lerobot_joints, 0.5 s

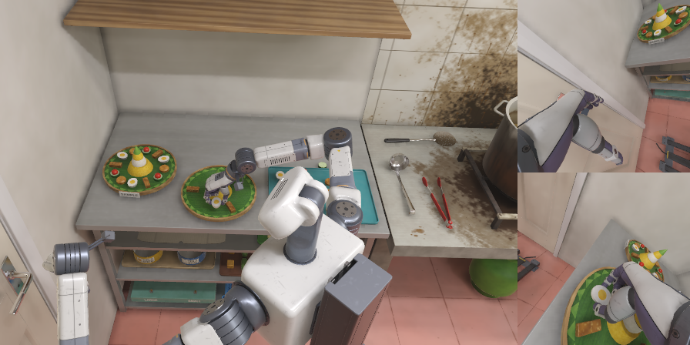R joints 91 54 -103 106 81 -42 12, 558 -175 68, -1 0 -100, 73 69 0, 17, tips 15 25 124, 16 70 125, 6 44 66, -10 41 59, -22 40 54. L joints 42 68 -10 117 68 -96 29, 492 386 245, 0 0 -100, -100 0 0, 96, tips 15 12 123, 21 -106 124, 4 -106 125, -13 -107 122, -28 -104 102. Torso joints 628. Base. Camera -299 550 1268, 49 -54 -68, -72 -70 4
{"right_j1.pos": 91.4, "right_j2.pos": 54.5, "right_j3.pos": -103.2, "right_j4.pos": 105.9, "right_j5.pos": 80.6, "right_j6.pos": -41.9, "right_j7.pos": 11.9, "right_grip.pos": 18, "right_thumb_x.pos": 15.4, "right_thumb_y.pos": 24.9, "right_thumb_z.pos": 124.2, "right_index_x.pos": 15.6, "right_index_y.pos": 69.9, "right_index_z.pos": 124.9, "right_middle_x.pos": 6.5, "right_middle_y.pos": 44.3, "right_middle_z.pos": 66.3, "right_ring_x.pos": -9.7, "right_ring_y.pos": 41.5, "right_ring_z.pos": 59.4, "right_little_x.pos": -21.8, "right_little_y.pos": 40.5, "right_little_z.pos": 53.5, "left_j1.pos": 42.4, "left_j2.pos": 67.7, "left_j3.pos": -10.1, "left_j4.pos": 117.0, "left_j5.pos": 68.3, "left_j6.pos": -96.3, "left_j7.pos": 28.9, "left_grip.pos": 100, "left_thumb_x.pos": 15.0, "left_thumb_y.pos": 12.0, "left_thumb_z.pos": 123.1, "left_index_x.pos": 21.1, "left_index_y.pos": -105.7, "left_index_z.pos": 124.2, "left_middle_x.pos": 4.0, "left_middle_y.pos": -106.2, "left_middle_z.pos": 125.3, "left_ring_x.pos": -12.6, "left_ring_y.pos": -106.9, "left_ring_z.pos": 121.5, "left_little_x.pos": -28.2, "left_little_y.pos": -104.4, "left_little_z.pos": 102.2, "t1.pos": 628.3, "forward.pos": 0.0, "left.pos": 0.0, "turn_left.pos": 0.0}

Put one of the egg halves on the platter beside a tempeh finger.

{"right_j1.pos": 89.6, "right_j2.pos": 54.4, "right_j3.pos": -103.7, "right_j4.pos": 105.8, "right_j5.pos": 77.2, "right_j6.pos": -40.1, "right_j7.pos": 14.0, "right_grip.pos": 2, "right_thumb_x.pos": 15.5, "right_thumb_y.pos": 29.1, "right_thumb_z.pos": 123.5, "right_index_x.pos": 16.0, "right_index_y.pos": 65.4, "right_index_z.pos": 124.2, "right_middle_x.pos": 6.5, "right_middle_y.pos": 44.4, "right_middle_z.pos": 66.3, "right_ring_x.pos": -9.8, "right_ring_y.pos": 41.6, "right_ring_z.pos": 59.4, "right_little_x.pos": -21.4, "right_little_y.pos": 40.6, "right_little_z.pos": 54.2, "left_j1.pos": 42.4, "left_j2.pos": 67.7, "left_j3.pos": -10.2, "left_j4.pos": 117.0, "left_j5.pos": 68.3, "left_j6.pos": -96.3, "left_j7.pos": 28.9, "left_grip.pos": 100, "left_thumb_x.pos": 15.0, "left_thumb_y.pos": 12.0, "left_thumb_z.pos": 123.1, "left_index_x.pos": 21.1, "left_index_y.pos": -105.7, "left_index_z.pos": 124.2, "left_middle_x.pos": 4.0, "left_middle_y.pos": -106.2, "left_middle_z.pos": 125.3, "left_ring_x.pos": -12.6, "left_ring_y.pos": -106.9, "left_ring_z.pos": 121.5, "left_little_x.pos": -28.2, "left_little_y.pos": -104.4, "left_little_z.pos": 102.2, "t1.pos": 628.4, "forward.pos": -0.1, "left.pos": 0.0, "turn_left.pos": 0.0}
